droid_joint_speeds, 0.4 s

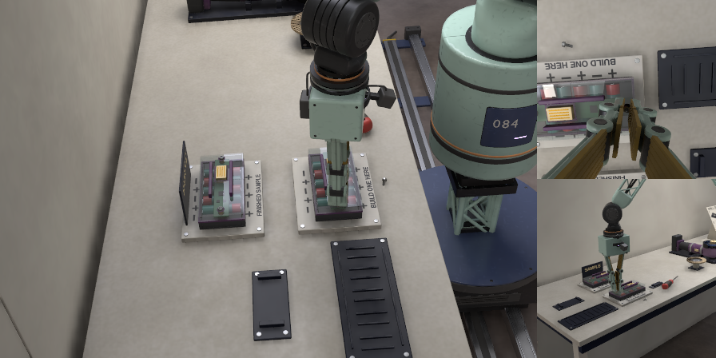R joints 42 29 114 0 36 60, 528 -452 72, 0 0 -100, 98 -21 0, 8. Torso joints 39. Camera 1418 -556 933, -74 -1 -68, 4 100 -6

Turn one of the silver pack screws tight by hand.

[0.00, 0.00, 0.00, 0.00, 0.00, 1.55, 1.00, 0.000]
